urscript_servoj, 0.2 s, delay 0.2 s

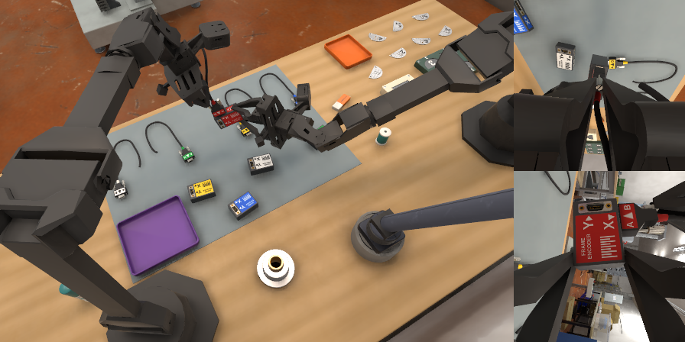R joints 75 44 72 76 -47 20, 366 132 135, 86 48 -15, 5 21 98, 39. L joints 32 8 88 18 78 -66, 386 196 188, -7 -31 -95, 99 -9 -4, 5. Camera -88 302 678, 47 -21 -86, -48 -88 -5
servoj([1.3175, 0.7713, 1.2639, 1.3336, -0.8252, 0.3408]) # right
rq_move(103) # right
servoj([0.5563, 0.1458, 1.5332, 0.3077, 1.3662, -1.1519]) # left
rq_move(234) # left

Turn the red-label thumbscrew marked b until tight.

rq_move(142) # right
servoj([0.5561, 0.1458, 1.5332, 0.3092, 1.3651, -1.6671]) # left
rq_move(194) # left
